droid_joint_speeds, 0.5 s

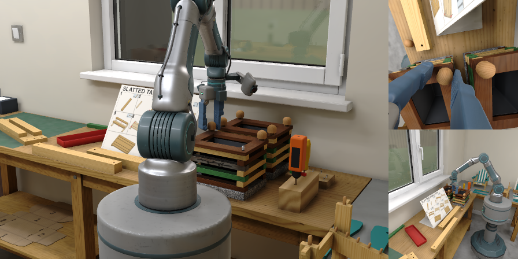R joints 3 28 100 0 51 134, 577 -29 185, 0 0 -100, 68 -74 0, 43. Torso joints 133. Base. Camera -1130 -325 647, 94 21 -27, 22 -98 0

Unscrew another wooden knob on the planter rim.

[0.00, -0.01, 0.02, 0.00, 0.01, 0.59, 0.78, 0.000, 0.000, 0.000, 0.000]
